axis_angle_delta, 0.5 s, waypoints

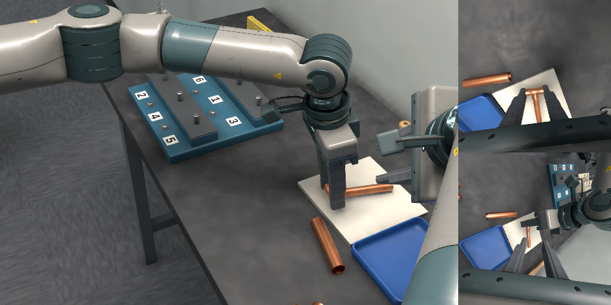R 817 -18 172, 17 64 -75, 39 66 65, 36. L 817 85 23, 16 -4 -99, 26 97 0, 40. Camera 379 -418 664, 33 68 -65, 90 -44 -1

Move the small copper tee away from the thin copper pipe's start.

right position: 0.0 -0.1 0.0
left position: -0.1 0.0 0.4; gripper: 5.8
